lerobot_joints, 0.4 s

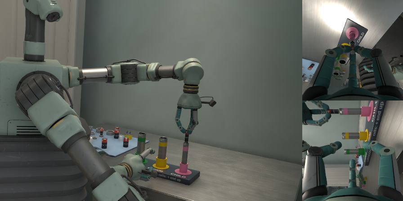R joints 42 37 -92 126 -37 -53 -44, 433 30 96, 70 71 0, -36 35 -87, 61, tips 0 -39 146, 33 19 146, -33 19 146. L joints 95 13 -84 63 -130 120 -70, 608 75 199, 1 -2 -100, 19 -98 2, 9, tips 0 13 146, 11 -6 146, -11 -6 146. Torso joints 436. Base. Camera 33 -1167 520, 31 94 -16, 95 -30 8
{"right_j1.pos": 41.7, "right_j2.pos": 37.4, "right_j3.pos": -91.8, "right_j4.pos": 126.4, "right_j5.pos": -37.1, "right_j6.pos": -52.7, "right_j7.pos": -43.9, "right_grip.pos": 43, "right_thumb_x.pos": 0.0, "right_thumb_y.pos": -39.2, "right_thumb_z.pos": 146.2, "right_index_x.pos": 33.4, "right_index_y.pos": 19.2, "right_index_z.pos": 146.4, "right_middle_x.pos": -33.4, "right_middle_y.pos": 19.2, "right_middle_z.pos": 146.4, "left_j1.pos": 95.2, "left_j2.pos": 13.4, "left_j3.pos": -84.2, "left_j4.pos": 63.2, "left_j5.pos": -129.6, "left_j6.pos": 120.0, "left_j7.pos": -69.6, "left_grip.pos": 6, "left_thumb_x.pos": 0.0, "left_thumb_y.pos": 12.8, "left_thumb_z.pos": 146.0, "left_index_x.pos": 10.8, "left_index_y.pos": -6.1, "left_index_z.pos": 146.3, "left_middle_x.pos": -10.7, "left_middle_y.pos": -5.9, "left_middle_z.pos": 146.1, "t1.pos": 435.7, "forward.pos": 0.0, "left.pos": 0.0, "turn_left.pos": 0.0}

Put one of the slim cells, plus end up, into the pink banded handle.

{"right_j1.pos": 41.7, "right_j2.pos": 37.4, "right_j3.pos": -91.8, "right_j4.pos": 126.4, "right_j5.pos": -37.1, "right_j6.pos": -52.7, "right_j7.pos": -43.9, "right_grip.pos": 43, "right_thumb_x.pos": 0.0, "right_thumb_y.pos": -39.4, "right_thumb_z.pos": 146.0, "right_index_x.pos": 33.8, "right_index_y.pos": 19.3, "right_index_z.pos": 146.5, "right_middle_x.pos": -33.8, "right_middle_y.pos": 19.3, "right_middle_z.pos": 146.5, "left_j1.pos": 92.2, "left_j2.pos": 14.0, "left_j3.pos": -83.9, "left_j4.pos": 64.9, "left_j5.pos": -130.4, "left_j6.pos": 117.4, "left_j7.pos": -67.4, "left_grip.pos": 0, "left_thumb_x.pos": 0.0, "left_thumb_y.pos": 3.8, "left_thumb_z.pos": 141.6, "left_index_x.pos": -1.5, "left_index_y.pos": 0.6, "left_index_z.pos": 139.0, "left_middle_x.pos": 1.7, "left_middle_y.pos": 0.7, "left_middle_z.pos": 138.8, "t1.pos": 435.7, "forward.pos": -0.1, "left.pos": -0.1, "turn_left.pos": 0.0}
